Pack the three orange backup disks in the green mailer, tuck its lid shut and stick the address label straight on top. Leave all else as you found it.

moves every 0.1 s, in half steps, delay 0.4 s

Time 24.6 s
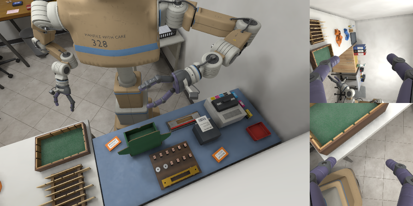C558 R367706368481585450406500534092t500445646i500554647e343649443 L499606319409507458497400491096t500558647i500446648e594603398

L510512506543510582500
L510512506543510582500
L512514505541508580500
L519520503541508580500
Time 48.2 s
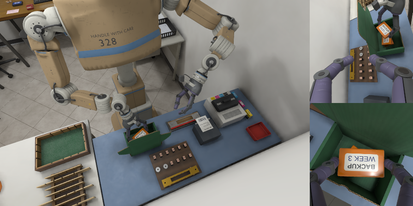C558 R485708325537586464431500428080t500452646i500548647e397656358 L530656337450566444467546583027t500522646i500478647e586615426

hold
hold
R496498501
hold
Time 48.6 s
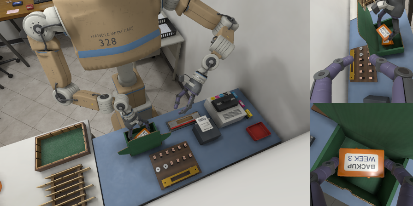C558 R486708326537586465431500428080t500452646i500548647e397656358 L530656337450566444467546583027t500522646i500478647e586615426

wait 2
R498510499
R497526497
R499544496e505492486
R499552496
R497548497
R498536499
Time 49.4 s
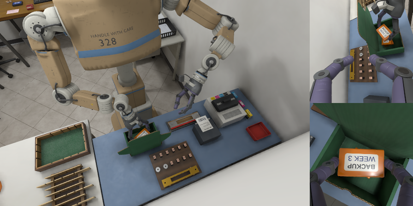C558 R486709325537586465431500428080t500452646i500548647e397655358 L530656337450566444467546583027t500522646i500478647e586615426

R498522500
R499512502t500511499i500483499
Rt500504500i500494500
Rt500499500i500501500
